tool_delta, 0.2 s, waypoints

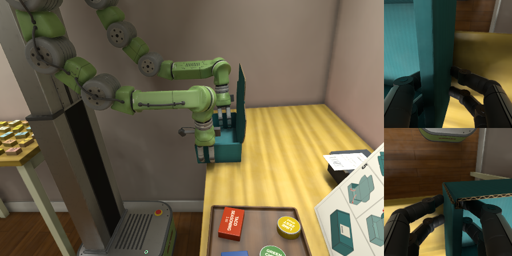R 7 495 744, 2 98 20, 9 -20 97, 6, tips 18 -12 144, 18 10 144, -18 10 144, -18 -12 144. L 102 490 988, 3 98 -19, 8 18 98, 4, tips 18 8 144, 18 -11 144, -18 -12 144, -18 7 144. Base. Camera 521, -5 44 89, 99 10 0

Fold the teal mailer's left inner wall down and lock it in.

R501501501500500500494t499502499i502497499m502496498r502504499 L501500499501500500496t500481490i500527484m500529482r500471481 B517497500
